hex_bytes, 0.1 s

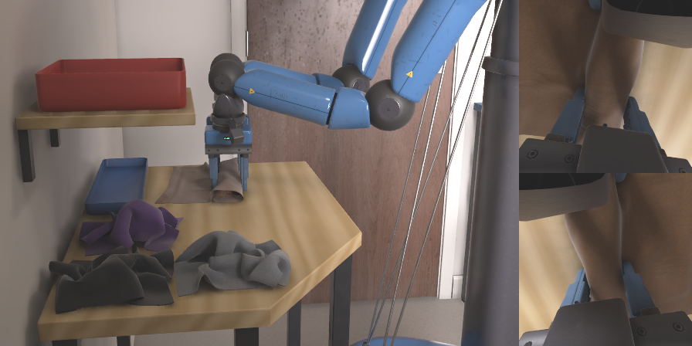R -70 384 1429, 1 100 -9, -100 0 -5, 44. L -65 384 1313, 0 100 9, 100 0 5, 51. Base. Camera 402, 0 27 96, 100 0 0

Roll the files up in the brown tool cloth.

7F77F27D97E47FF7FD8E880380D7DA81C801803790800800800
